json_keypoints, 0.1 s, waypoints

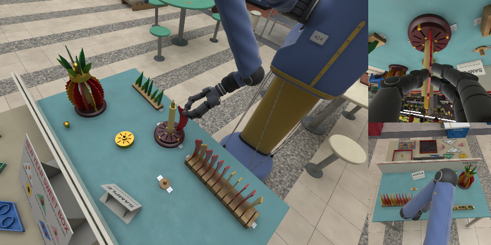R 700 -325 186, 64 -41 -65, 56 83 2, 0, tips 0 -11 176, 15 11 178, -15 10 178. Base. Camera 1217 13 813, -55 -36 -76, -67 74 13
{"arm": {"points": [623.6, -276.2, 263.9, 694.4, -333.7, 185.3, 705.5, -317.1, 185.7], "thumb": [0.0, -10.8, 176.3], "index": [15.2, 10.7, 177.7], "middle": [-15.2, 10.4, 177.8]}, "base": [0.0, 0.0, 0.000]}

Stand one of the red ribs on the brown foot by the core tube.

{"arm": {"points": [624.0, -276.4, 258.8, 694.7, -333.9, 180.1, 705.8, -317.3, 180.5], "thumb": [0.0, -2.7, 173.2], "index": [15.2, 0.9, 173.7], "middle": [-15.2, -0.5, 172.8]}}
